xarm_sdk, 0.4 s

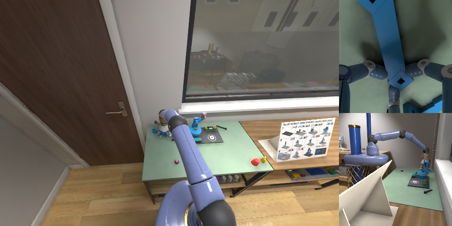R 651 140 800, -1 0 -100, 38 -92 -1, 27, tips 0 -20 130, 21 11 132, -18 8 131. Base. Camera 24 145 1623, 75 -6 -66, -8 -100 0
arm.set_servo_cartesian([650.9, 140.1, 799.9, -179.6, 0.4, 22.6])
arm.set_gripper_position(161)
arm.move_thumb(0.0, -20.4, 130.0)
arm.move_index(20.8, 11.4, 131.8)
arm.move_middle(-18.4, 8.3, 130.7)
base.move(0.0, 0.0, 0.0)

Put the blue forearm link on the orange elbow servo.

arm.set_servo_cartesian([632.3, 119.6, 860.2, -169.1, -1.5, 8.4])
arm.set_gripper_position(72)
arm.move_thumb(0.0, -16.4, 129.0)
arm.move_index(6.8, 3.4, 122.8)
arm.move_middle(-6.6, 8.8, 125.2)
base.move(-0.1, 0.2, 0.0)
